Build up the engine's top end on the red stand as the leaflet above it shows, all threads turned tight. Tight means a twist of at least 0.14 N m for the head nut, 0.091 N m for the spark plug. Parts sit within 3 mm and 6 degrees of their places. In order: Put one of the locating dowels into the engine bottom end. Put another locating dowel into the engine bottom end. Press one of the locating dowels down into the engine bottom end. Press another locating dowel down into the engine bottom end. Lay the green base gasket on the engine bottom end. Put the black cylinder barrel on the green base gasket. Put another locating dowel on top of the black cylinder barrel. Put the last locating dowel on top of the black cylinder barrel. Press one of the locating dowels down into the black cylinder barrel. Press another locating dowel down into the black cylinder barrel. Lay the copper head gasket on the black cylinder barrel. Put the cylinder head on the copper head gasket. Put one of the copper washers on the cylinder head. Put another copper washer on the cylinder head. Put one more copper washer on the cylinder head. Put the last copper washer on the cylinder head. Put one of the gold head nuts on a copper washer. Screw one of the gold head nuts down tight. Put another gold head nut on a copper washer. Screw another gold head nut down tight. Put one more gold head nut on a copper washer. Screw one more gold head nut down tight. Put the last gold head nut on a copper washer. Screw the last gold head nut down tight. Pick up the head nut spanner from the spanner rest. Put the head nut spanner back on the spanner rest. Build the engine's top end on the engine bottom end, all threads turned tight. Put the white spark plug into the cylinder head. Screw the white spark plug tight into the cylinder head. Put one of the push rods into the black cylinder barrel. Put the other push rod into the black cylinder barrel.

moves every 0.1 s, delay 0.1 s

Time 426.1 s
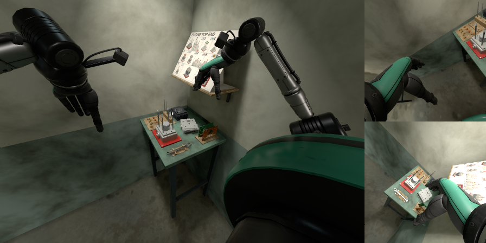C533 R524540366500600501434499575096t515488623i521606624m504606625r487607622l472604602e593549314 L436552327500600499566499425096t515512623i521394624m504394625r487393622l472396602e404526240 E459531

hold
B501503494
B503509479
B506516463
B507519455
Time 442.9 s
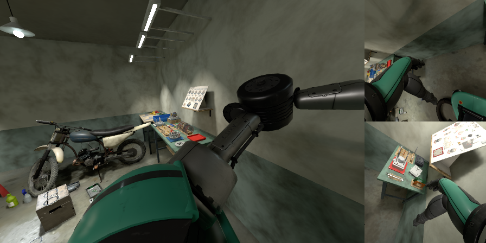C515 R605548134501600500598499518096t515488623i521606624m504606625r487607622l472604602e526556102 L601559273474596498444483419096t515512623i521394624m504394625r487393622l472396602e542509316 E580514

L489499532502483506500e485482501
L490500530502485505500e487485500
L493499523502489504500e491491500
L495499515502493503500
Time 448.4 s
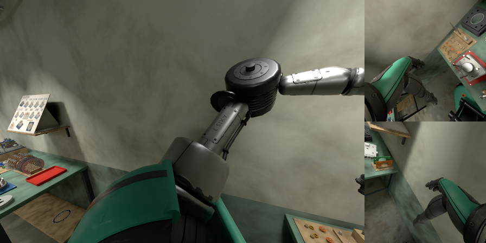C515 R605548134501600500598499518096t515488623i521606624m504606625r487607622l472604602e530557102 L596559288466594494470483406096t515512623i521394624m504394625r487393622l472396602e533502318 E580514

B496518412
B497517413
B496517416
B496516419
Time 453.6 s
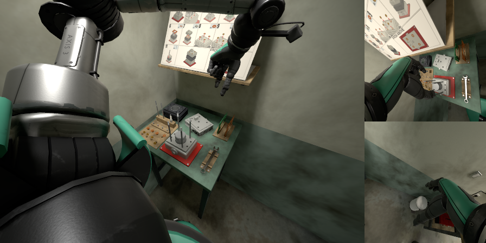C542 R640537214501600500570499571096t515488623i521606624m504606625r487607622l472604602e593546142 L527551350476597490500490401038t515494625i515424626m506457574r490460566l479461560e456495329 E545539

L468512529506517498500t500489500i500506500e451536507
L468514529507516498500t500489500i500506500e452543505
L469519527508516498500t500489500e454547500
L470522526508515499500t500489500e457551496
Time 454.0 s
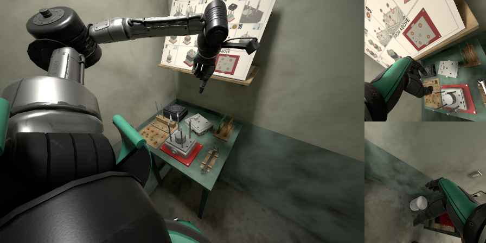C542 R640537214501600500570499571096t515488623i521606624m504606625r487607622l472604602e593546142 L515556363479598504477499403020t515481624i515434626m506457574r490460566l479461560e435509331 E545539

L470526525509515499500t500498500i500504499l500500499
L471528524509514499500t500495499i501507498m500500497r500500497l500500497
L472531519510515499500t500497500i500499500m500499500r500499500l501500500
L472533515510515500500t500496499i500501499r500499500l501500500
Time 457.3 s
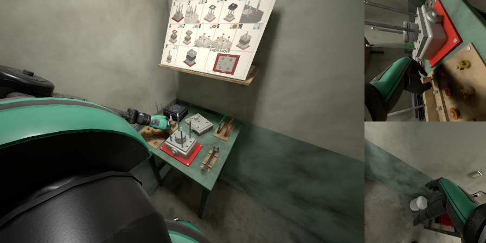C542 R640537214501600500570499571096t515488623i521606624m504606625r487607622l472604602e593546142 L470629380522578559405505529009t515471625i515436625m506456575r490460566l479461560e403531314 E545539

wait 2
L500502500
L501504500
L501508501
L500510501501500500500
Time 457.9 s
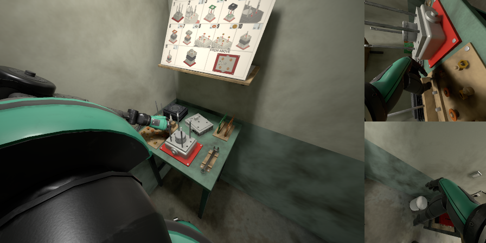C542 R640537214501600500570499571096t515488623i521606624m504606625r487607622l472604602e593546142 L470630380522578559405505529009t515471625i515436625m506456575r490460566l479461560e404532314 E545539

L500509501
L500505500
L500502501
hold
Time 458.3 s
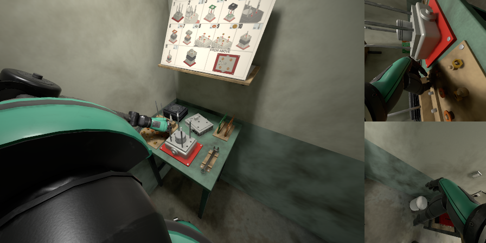C542 R640537214501600500570499571096t515488623i521606624m504606625r487607622l472604602e593546142 L470633380522577559405505529009t515470624i515436625m506456575r490460566l479461560e405534316 E545539

hold
Lt500496500i500502500
Lt500494500i500504500
Lt501494500
Lt501495500i500504500
Lt501495500i500504500
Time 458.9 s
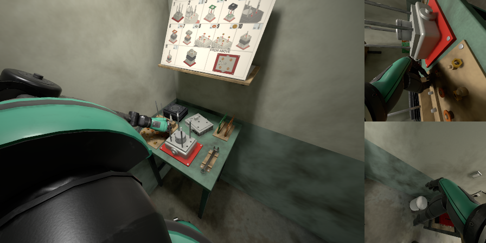C542 R640537214501600500570499571096t515488623i521606624m504606625r487607622l472604602e593546142 L470634381522577559405505529003t514466625i516440625m506456575r490460566l479461560e405534316 E545539

Lt501495500i501504500
Lt501494500i501505500
Lt501496499i500503499m500500499r500500499l500500499
Lt502492497i501507497m500500497r500500497l500500497
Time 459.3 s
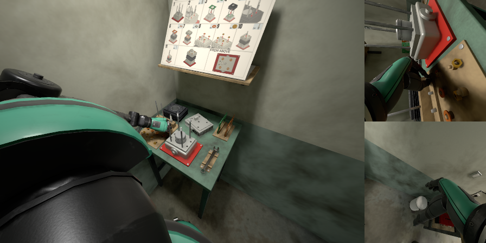C542 R640537214501600500570499571096t515488623i521606624m504606625r487607622l472604602e593546142 L470633381522577559405505529000t514462625i516442626m506456575r490460566l479461560e405534316 E545539

Lt502494497i501506497
Lt502496498i501504498m500500497r500500497l501500497
L500498500t501496499i500503499m500500497r500500497
L500496500t501496499m500500497l500499498
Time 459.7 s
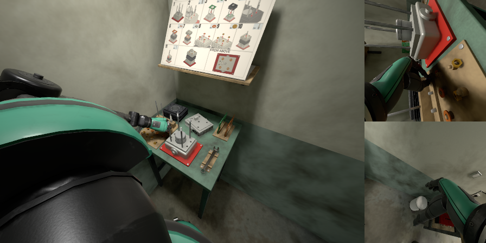C542 R640537214501600500570499571096t515488623i521606624m504606625r487607622l472604602e593546142 L470634381522577559405505529000t514462624i516443625m506456571r490460563l479461557e405534316 E545539

L500492500r500499498
L500488500
L500486499
L500486499
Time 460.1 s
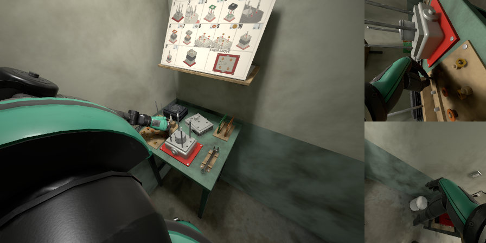C542 R640537214501600500570499571096t515488623i521606624m504606625r487607622l472604602e593546142 L470631381522577559405505529000t514462624i516443625m506456569r490459561l478460555e404532315 E545539

L499488500
L500491500
hold
hold
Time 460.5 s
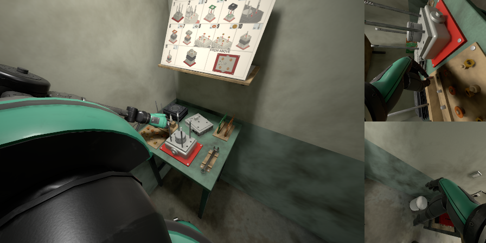C542 R640537214501600500570499571096t515488623i521606624m504606625r487607622l472604602e593546142 L470626380522577559405505529000t514462624i516443625m506456569r490459561l478460555e403529313 E545539

L500500500
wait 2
L501493500500498499500
L503485501500494497500
L505473501501489494500
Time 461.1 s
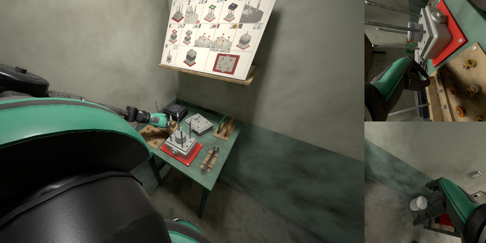C542 R640537214501600500570499571096t515488623i521606624m504606625r487607622l472604602e593546142 L470625380522577560404505528000t514462624i516443625m506456569r490459561l478460555e402529312 E545539

L507465501501486493500
L510461501501484492500
L512462501501484492500
L514462501501484492500
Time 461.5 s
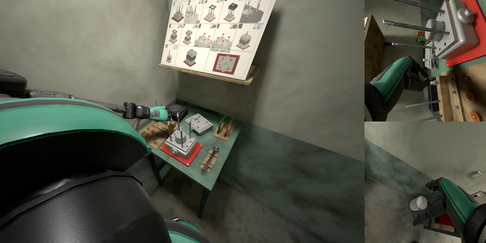C542 R640537214501600500570499571096t515488623i521606624m504606625r487607622l472604602e593546142 L473612381517575564402514511000t514462624i516443625m506456569r490459560l478460555e398526305 E545539

L516463500501483493500
L520465499501483493500
L524466498501484494500e495538489
L529466498500483495500
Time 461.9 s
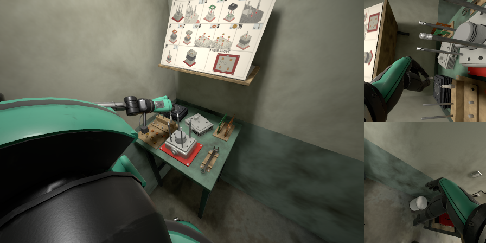C542 R640537214501600500570499571096t515488623i521606624m504606625r487607622l472604602e593546142 L479597381509573568404524487000t514462624i516443625m506456569r490459560l478460555e392536296 E545539

L534467498499482496500
L540469494499482497500
L543474490498482499500
L542480485497481501500
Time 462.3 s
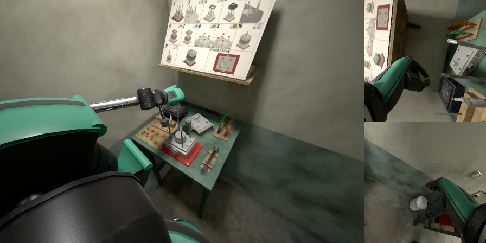C542 R640537214501600500570499571096t515488623i521606624m504606625r487607622l472604602e593546142 L492584380497573568411529464000t514462624i516443625m506456569r490459560l478460555e396545302 E545539

L540487480497482502500
L535495474496483504500
L530501470495484505500
L526506465494484506500t500495498i501505498m500500499e563472539
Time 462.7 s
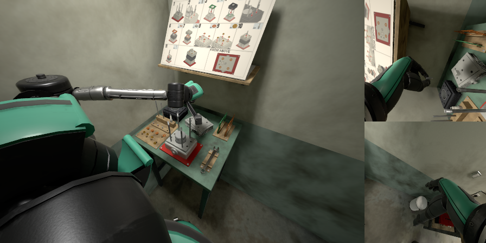C542 R640537214501600500570499571096t515488623i521606624m504606625r487607622l472604602e593546142 L508578372479576562422525442000t514462624i516443625m506456569r490459560l478460555e414537324 E545539

Re500499500 L524511462494485506500t500494498i501506498m500500498r500500499l500500499e567473531
L519516461494485507500t501493498i501506498m500500498r500499498
L513522463494484507500m500500498l500500498
L506525467495484506500m500500498r500499498
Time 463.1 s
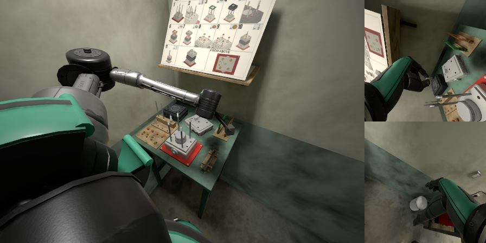C542 R640537214501600500570499571096t515488623i521606624m504606625r487607622l472604602e593546142 L516583356460578549435514425000t514462624i516443625m506456567r490459560l478460554e440527338 E545539

L497529471496483505500i501506498l501499499
L486533477497482503500
L478536483498482502500e516517502
L471537489500483502500e506518501
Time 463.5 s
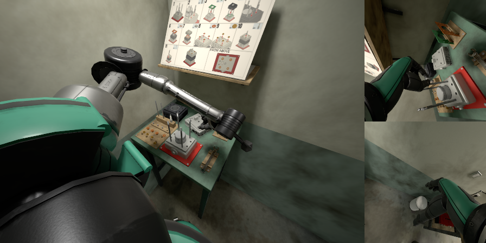C542 R640537214501600500570499571096t515488623i521606624m504606625r487607622l472604602e593546142 L515594344445577533454506411000t514462624i516443625m506456565r490458558l479459553e457530341 E545539

L468536495501484501500t501496499i501504499e499517500
L473535498501487501500m500500501r500500501l500501501e498517500
L480531500501491500500r500501502e498514500
L490522500i500504499m500500502l500501502
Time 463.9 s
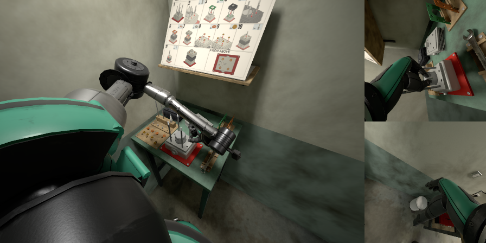C542 R640537214501600500570499571096t515488623i521606624m504606625r487607622l472604602e593546142 L503609340438575521474506403000t514462624i517443625m506456566r490458558l479459553e458537341 E545539

L496514500
L500507500500500500500
hold
hold
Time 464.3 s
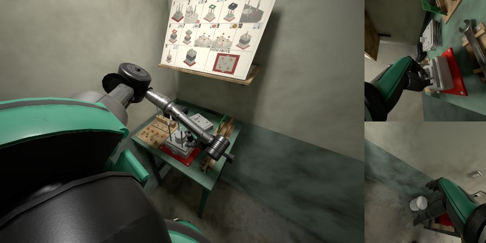C542 R640537214501600500570499571096t515488623i521606624m504606625r487607622l472604602e593546142 L500616340437575519478507403000t514462624i516443625m507456567r490459560l478460555e459540341 E545539

hold
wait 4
L499501500501500499500
L499502500
L499503499
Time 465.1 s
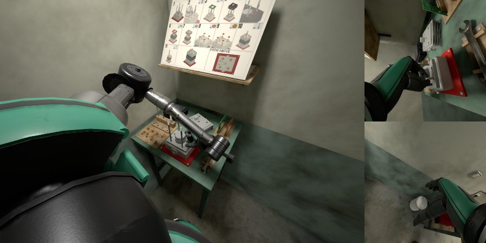C542 R640537214501600500570499571096t515488623i521606624m504606625r487607622l472604602e593546142 L500617340438576520478507403000t514462624i516443625m507456567r490459560l478460555e459540341 E545539

L500503500
L500503500
L500503500
hold
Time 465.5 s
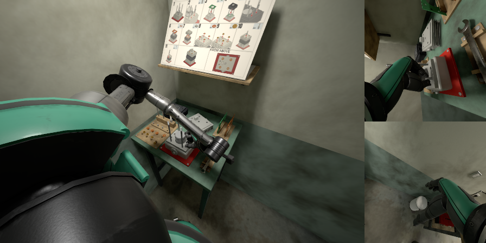C542 R640537214501600500570499571096t515488623i521606624m504606625r487607622l472604602e593546142 L500618340438576520478508403000t514462624i516443625m507456567r490459560l478460555e459541341 E545539

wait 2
Li501505498
Lt502494498i501506498l500500499
Li501507498m500500499r500500499
Lt502493498m500500498r500499498l500499498
hold
Lm500500498
L499499500
L499498500
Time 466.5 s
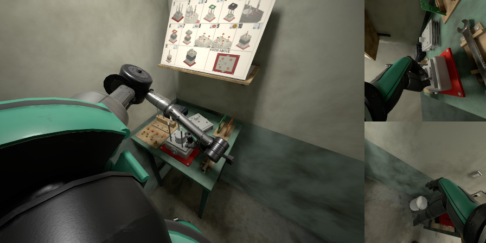C542 R640537214501600500570499571096t515488623i521606624m504606625r487607622l472604602e593546142 L500618340438576520478508403000t514461624i516443625m507456565r490458558l478459552e459541341 E545539

L500496500t502495498i501506498
L500495500t501496499i501504499m500500501l501500501
L500495500m500500502r500501501
L500497499r500501502l501501502
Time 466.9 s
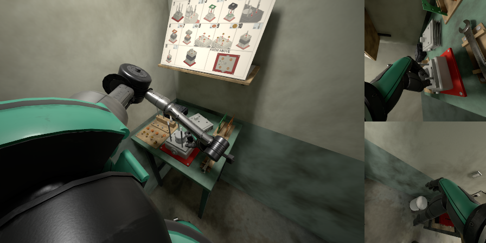C542 R640537214501600500570499571096t515488623i521606624m504606625r487607622l472604602e593546142 L500616340438576520478508403000t515462624i516443625m507456565r490458558l479459553e458540341 E545539

L500498500m500500502
hold
hold
L500499500
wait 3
L500501500
L499502500501500500500
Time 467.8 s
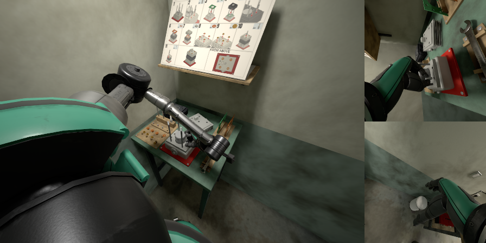C542 R640537214501600500570499571096t515488623i521606624m504606625r487607622l472604602e593546142 L500616340438576520478508403000t515462624i516443626m507456568r490459560l479460555e458540341 E545539

L499504500
L500504500
L500504500
L500504500
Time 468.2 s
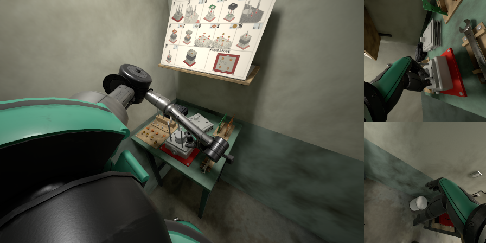C542 R640537214501600500570499571096t515488623i521606624m504606625r487607622l472604602e593546142 L500617340438576521478508403000t515462624i516443626m507456568r490459560l479460555e459541341 E545539

hold
L500502499
hold
hold
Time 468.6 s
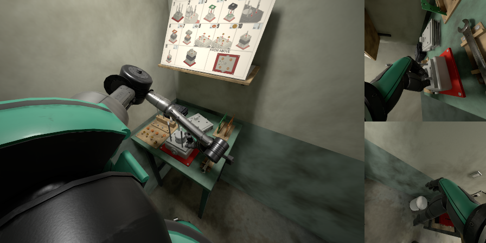C542 R640537214501600500570499571096t515488623i521606624m504606625r487607622l472604602e593546142 L500618340438575521478509403000t514462624i516443626m507456568r490459560l479460555e459541341 E545539

Li501506498
Lt502495499i501507498m500500499l500500499
Lt502494498r499499499l500499499
Li501508497m500500498r499499498
Lm500500498l500499499
Ll500500499
